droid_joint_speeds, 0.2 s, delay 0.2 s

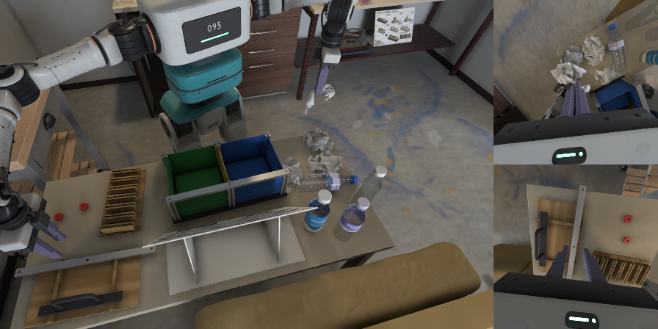R joints 92 84 -101 67 -86 82 -84, 375 -656 906, -1 1 -100, -91 41 1, 38. L joints 103 58 -88 115 -78 98 -72, 398 251 1038, 0 -1 -100, 76 -65 1, 2. Torso joints 383. Base. Camera 892 -409 1616, -50 36 -79, 58 82 1

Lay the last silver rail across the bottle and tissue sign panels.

[0.32, -0.07, -0.57, -0.06, 0.18, -0.20, -0.04, 0.70, 0.05, -0.02, 0.03, -0.03, 0.06, 0.06, 0.00, 1.00, -0.030, 0.000, 0.000, 0.00]
